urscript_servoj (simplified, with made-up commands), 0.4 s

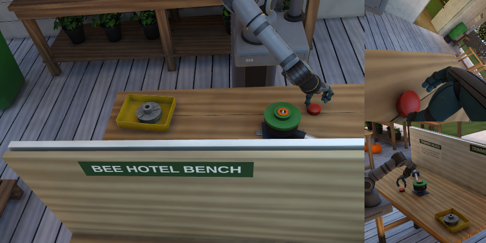R joints 31 56 56 100 -10 52 -96, 415 177 48, 0 0 -100, -44 90 0, 52, tips 13 7 104, 18 72 105, 4 72 105. Torso joints 557. Base. Camera 1263 -109 918, -65 -16 -74, -9 99 -13
servoj([0.5444, 0.9750, 0.9841, 1.7400, -0.1717, 0.9037, -1.6804])
rq_move(90)
set_thumb([0.013, 0.007, 0.104])
set_index([0.018, 0.072, 0.105])
set_middle([0.004, 0.072, 0.105])
set_torso([0.557])
set_base([0.000, 0.000, 0.0000])

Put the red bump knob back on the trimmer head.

servoj([0.5286, 1.0081, 0.9602, 1.7348, -0.1906, 0.8823, -1.6947])
set_middle([0.004, 0.073, 0.105])
set_base([0.000, 0.000, 0.0001])
